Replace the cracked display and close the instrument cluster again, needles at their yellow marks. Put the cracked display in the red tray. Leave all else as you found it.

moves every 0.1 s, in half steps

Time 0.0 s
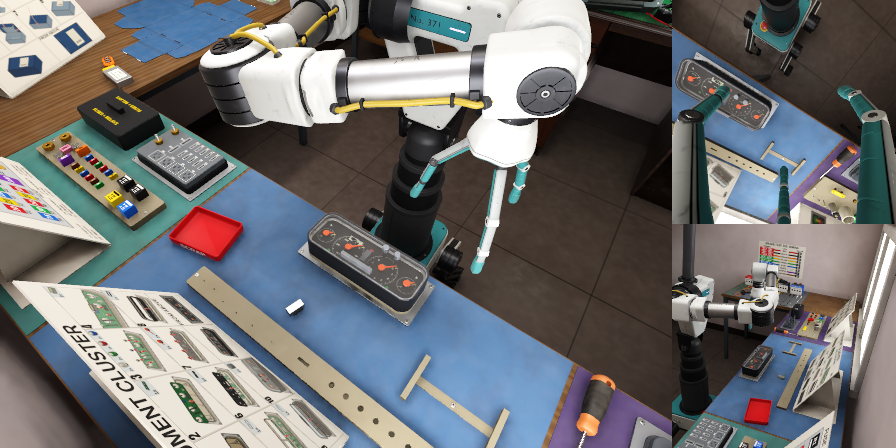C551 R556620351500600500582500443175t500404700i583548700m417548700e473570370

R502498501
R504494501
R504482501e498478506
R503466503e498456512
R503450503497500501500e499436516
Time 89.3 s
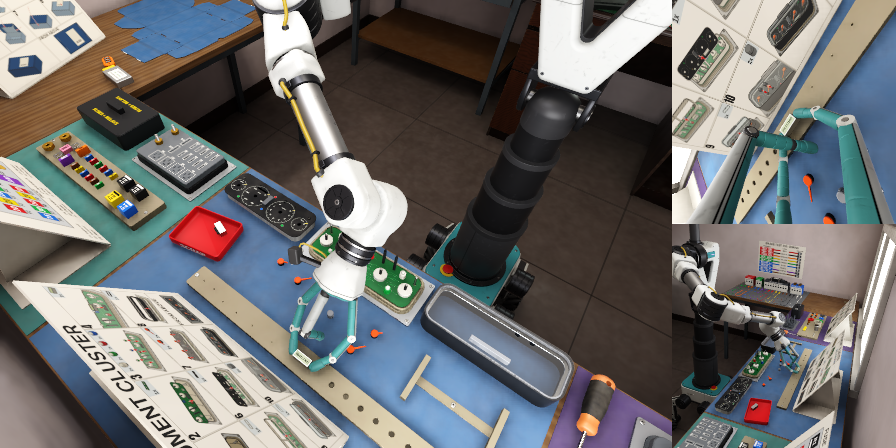C551 R487662307459574447546567558050t500545664i522510701m478511701e484566417

hold
hold
hold
hold
Ri504503500m495503500
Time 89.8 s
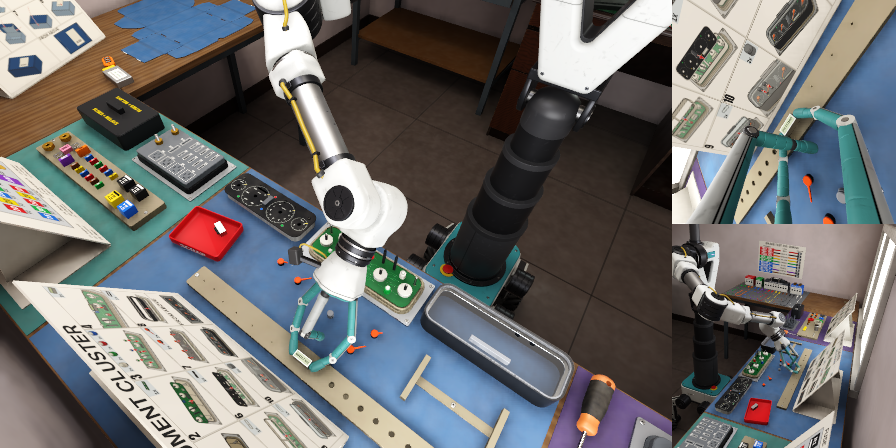C551 R487662307459574447546567559050t500545664i522510701m478511701e485566417

hold
Ri504502500
Ri504502499m496503499
Ri503503499
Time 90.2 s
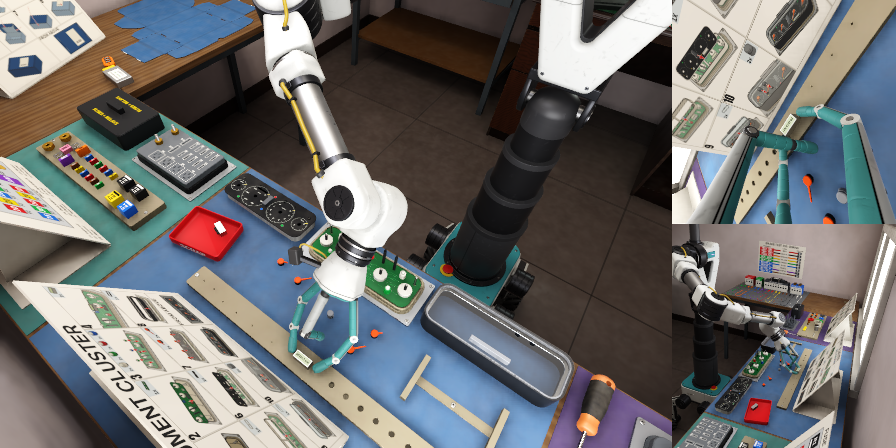C551 R487662307459574447546567559057t500545664i526513701m473514700e485566417

Ri503503500m499502500
Rm500501500
Rm500502501
Ri502501500
Ri503502500m500501500
Rm499501500
Ri502502500
Ri501502500
Ri500502500
R502488501501500498500i499502501m499502500
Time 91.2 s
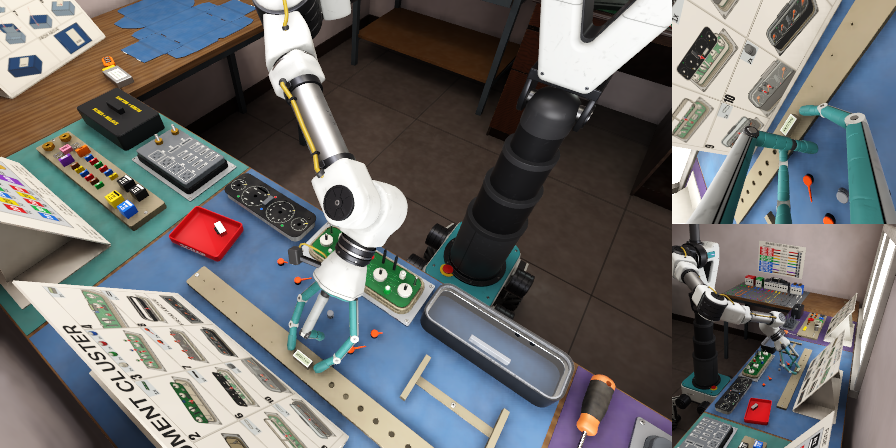C551 R487662307459574447546567559062t500545664i530516700m471515700e484566417

R503468499506500495500i498502501
R499452497517500486500i498501501m500501500
R497446495535500475500i499499500
R496454492535500473500i500499499
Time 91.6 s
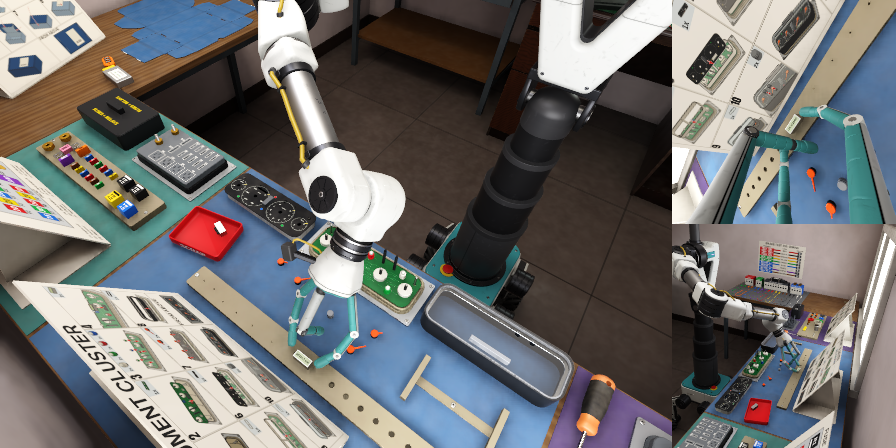C551 R487657308464581454550558564062t500545664i528518701m471517700e483561416

R500470492525500480500
hold
R504494501
Ri501500500
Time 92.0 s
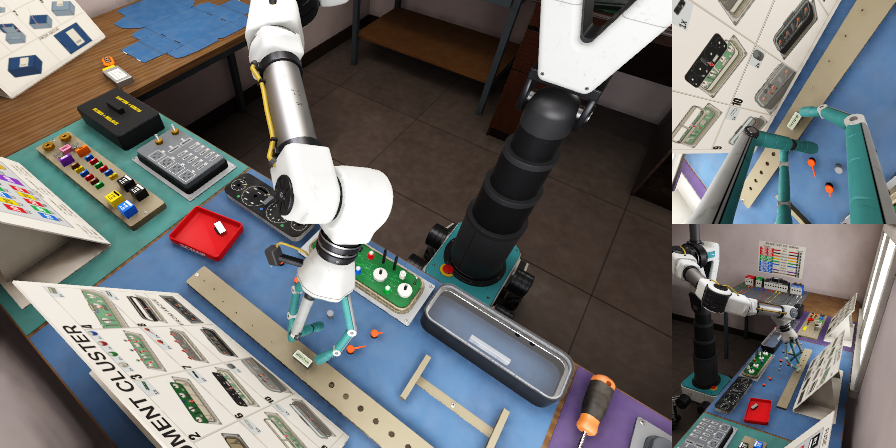C551 R487654307471588463555547570062t500545664i528517700m471517700e484557413

hold
R502498501503500499500t500460528i490494500m510494500
R502500501511500493500t500439534i495497500m505497500
R502500501519500485500t500440525i499499499m501499499
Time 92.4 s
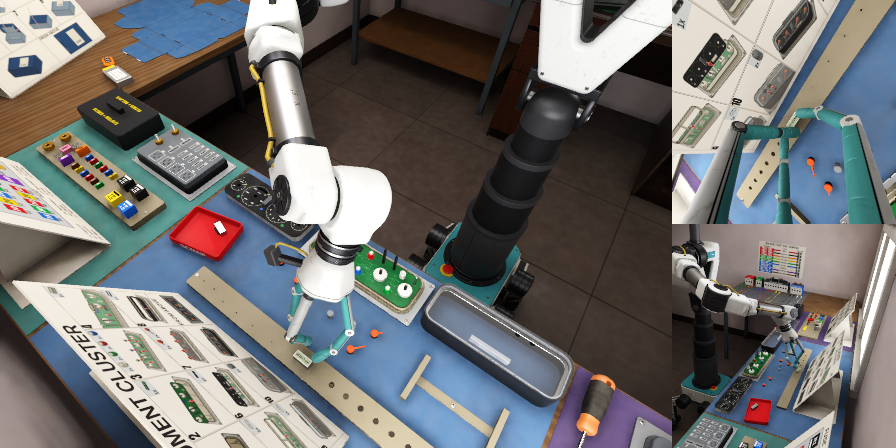C551 R487654307472589464555546570038t500521684i524514700m476514700e484557413

R502502501525500480500t500464509i503502500
R503502499527500479500i502501500
R503502499527500479500
R501502496528500477500t500499500
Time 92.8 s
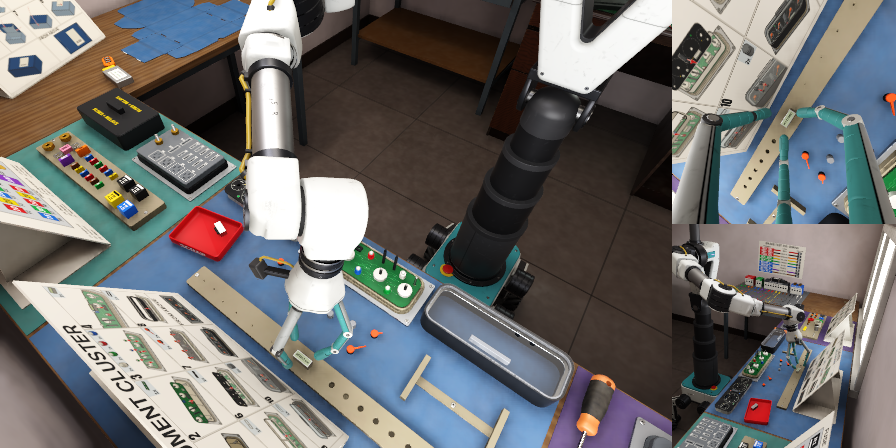C551 R488656308483596479559527576045t500471700i525515700m475515699e487558407

R499504496528498477500
R499506496527498479500
R501510498524500482500
R503508499519500485500
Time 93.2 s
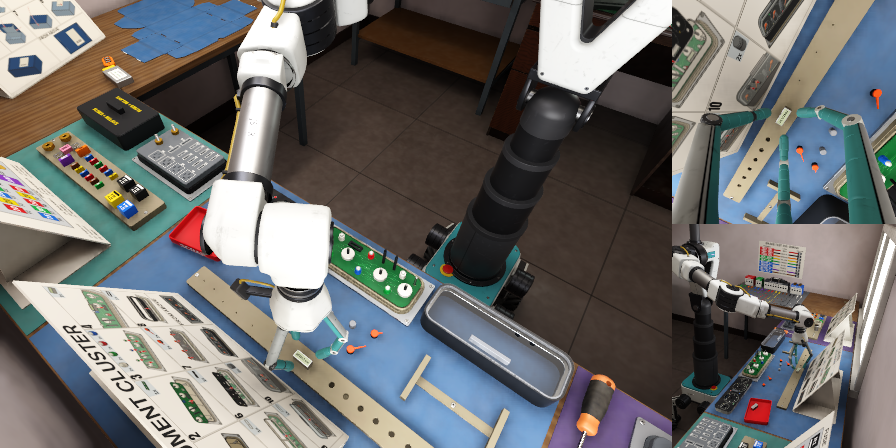C551 R488657309496600495561506579046t500471700i525515700m475515699e492560398

R503506499
hold
hold
hold
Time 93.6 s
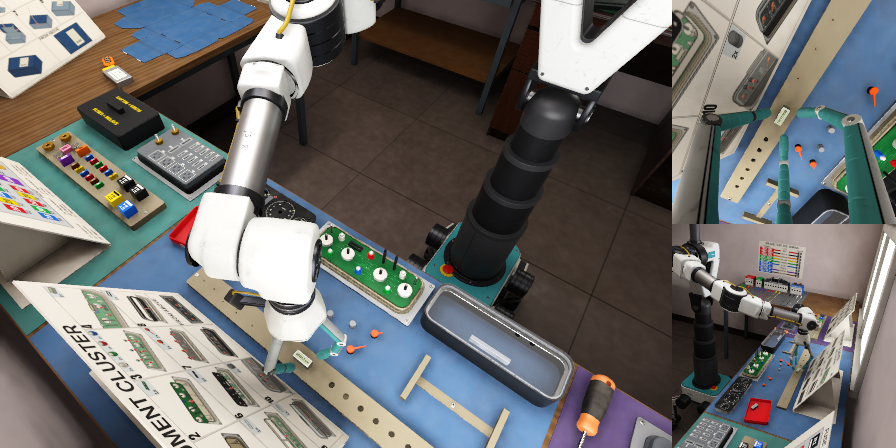C551 R488658309500600500561500579046t500471700i525515700m475515699e494562395

R503512503t500502500i499499500
R503524505t500505500i496497500m504498500
R503530503t500505500
R502526501t500505500i495498500m504498500
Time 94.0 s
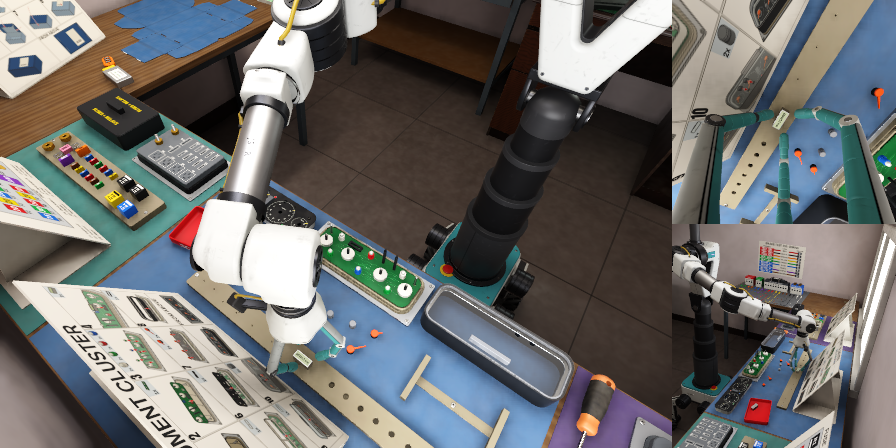C551 R488662309500600500561500579037t500476700i522512700m478513699e495563395

Rt500505500i495498500m504498500
R504506501t500505500i495498500m504498500
Rt500505500i496497500m504498500
Rt500505500i496497500m503498500
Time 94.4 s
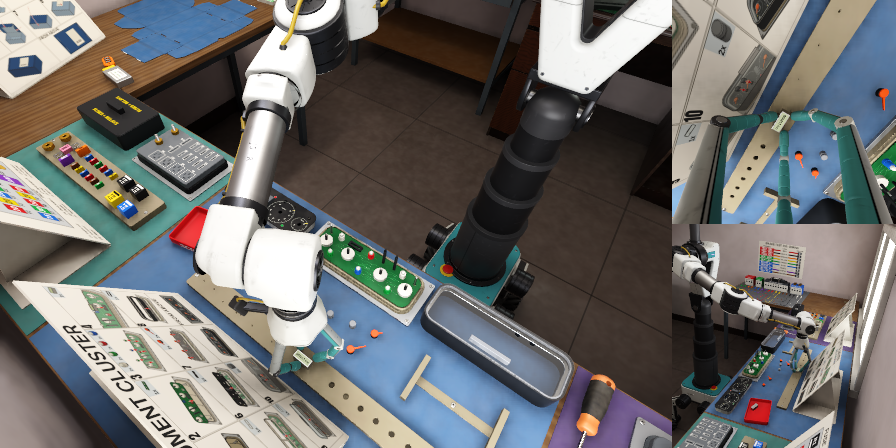C551 R488664309500600500561500579026t500482700i516510700m482511699e495565395

R502498501t500505500i496497500m503498500
Rt500501500i496497500m503498501
Ri495497500m503498501
R504496501t500500499i495497499m504497500
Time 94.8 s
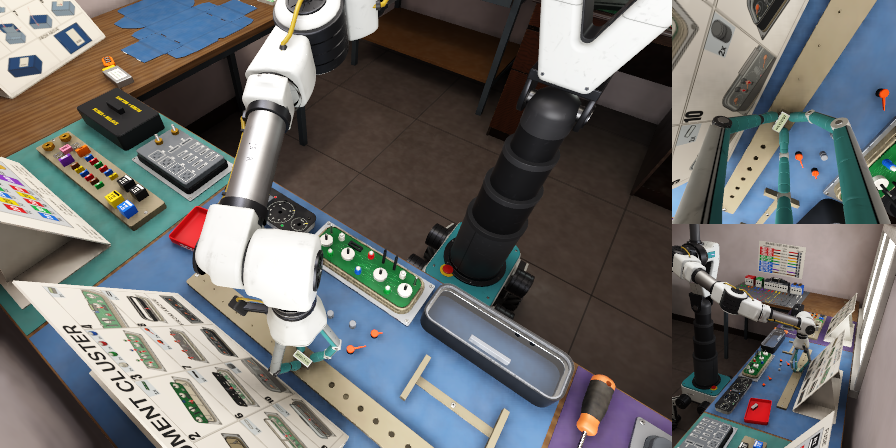C551 R488664309500600500561500579018t500483700i512507700m486508700e495565395

R504488501i499499499m505497499
R503474503502494501500m505497499
R505454510502476501500t500501500m505497500
R511438520500452500500
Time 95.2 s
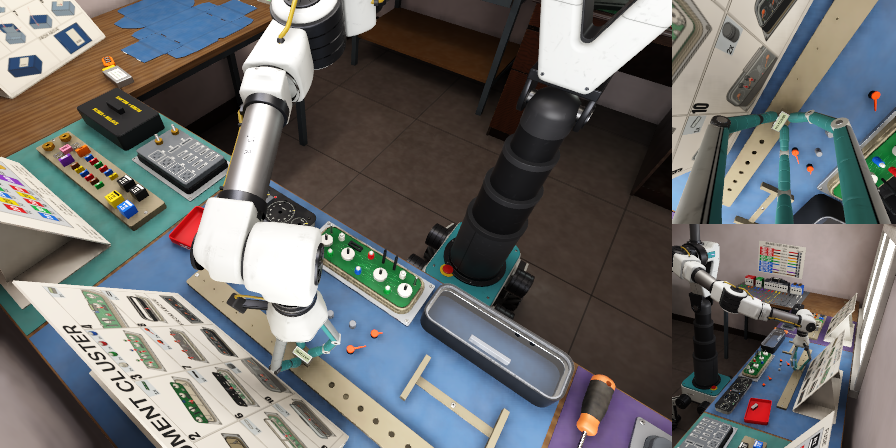C551 R489660310500600500555500583016t500482700i512507699m491506700e494563395

R520432544500418500500t500501500m505496500
R529438568500390500500t500504499i497498499m504497498
R535452584500372500500t500507498i493496498m507495496
R539470590503364499500
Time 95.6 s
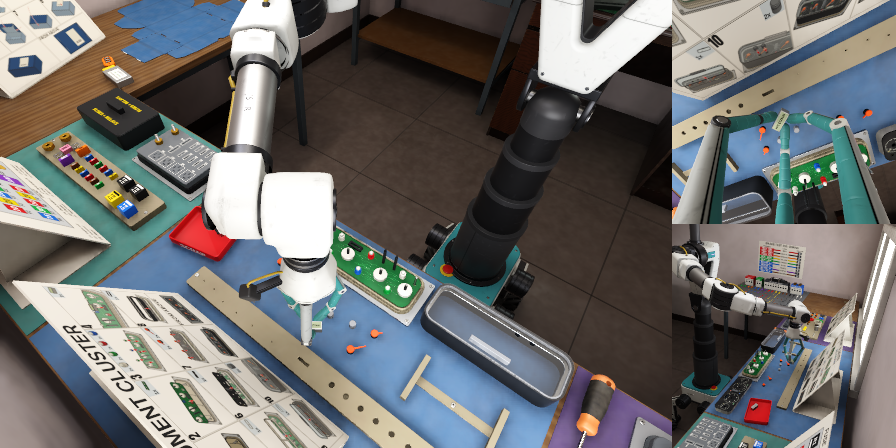C551 R493650321499600499496501600011t500482700i508506698m494506699e487557406

R540482588503362499500t500507498
R539492585503362499500i498497499m504494498e471482566
R537496585503362499500
R535496582503362499500
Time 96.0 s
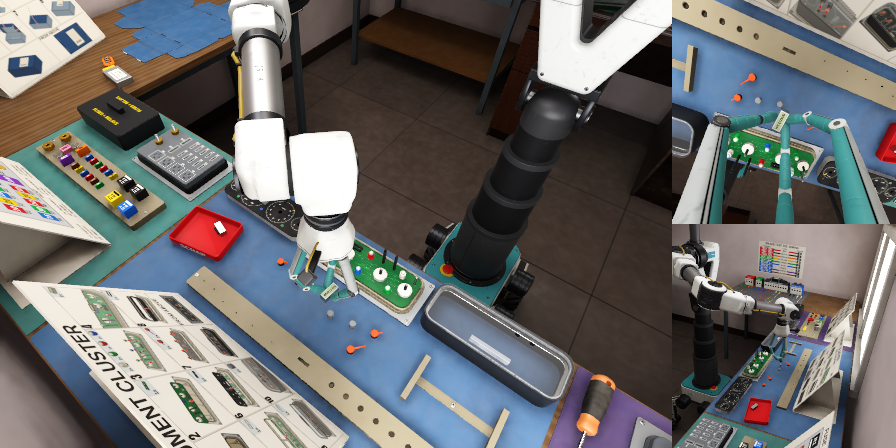C551 R499649335499600500425500566010t500482700i507505698m495506699e482553418

R537496583503362499500
R537498583503360499500
R538498587503360499500i499496499m503493499
R539500591501362498500
